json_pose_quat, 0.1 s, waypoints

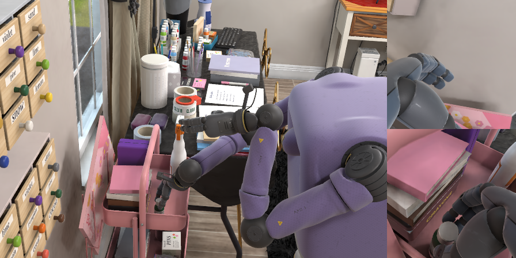R 612 -51 776, 35 22 -91, 16 -97 -17, 27, tips 17 18 105, 26 61 106, 7 61 106. L 500 60 1157, 54 -75 -39, -79 -61 8, 83, tips 17 11 104, 26 -92 107, 7 -92 107. Camera 479 1273 1817, 3 -87 -50, -100 -6 5
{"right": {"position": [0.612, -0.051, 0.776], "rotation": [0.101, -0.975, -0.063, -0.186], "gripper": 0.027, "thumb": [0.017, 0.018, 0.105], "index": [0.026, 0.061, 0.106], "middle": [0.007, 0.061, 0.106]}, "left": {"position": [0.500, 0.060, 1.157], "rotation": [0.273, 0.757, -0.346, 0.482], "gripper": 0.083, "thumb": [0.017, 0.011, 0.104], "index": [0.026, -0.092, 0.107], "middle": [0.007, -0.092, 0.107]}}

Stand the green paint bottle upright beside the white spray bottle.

{"right": {"position": [0.612, -0.051, 0.795], "rotation": [0.102, -0.975, -0.068, -0.184], "gripper": 0.012, "thumb": [0.018, 0.027, 0.104], "index": [0.026, 0.052, 0.104], "middle": [0.007, 0.056, 0.105]}, "left": {"position": [0.499, 0.059, 1.158]}}
